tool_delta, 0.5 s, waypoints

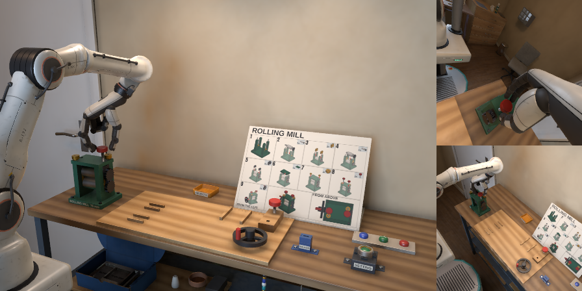R -403 395 1354, 0 100 0, -99 0 -11, 42, tips 21 35 176, 34 98 178, 9 99 178, -14 57 90, -30 55 81. Base. Camera 609, 0 28 96, 100 0 0

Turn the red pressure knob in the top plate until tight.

R512550501500500500492t500500500i500500500m500500500r499500504l500500503 B500500500
